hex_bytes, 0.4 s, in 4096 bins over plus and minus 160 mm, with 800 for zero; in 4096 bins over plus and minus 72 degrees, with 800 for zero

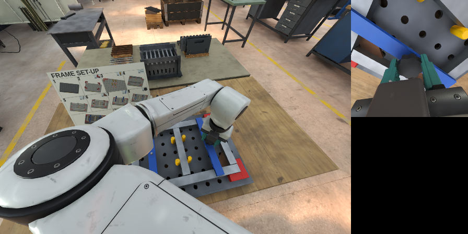R 146 463 205, 0 100 0, -86 0 51, 43. Base. Head -12 55. Camera 542, 0 82 57, 100 0 0

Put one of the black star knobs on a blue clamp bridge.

800800800800800800625800800800800800
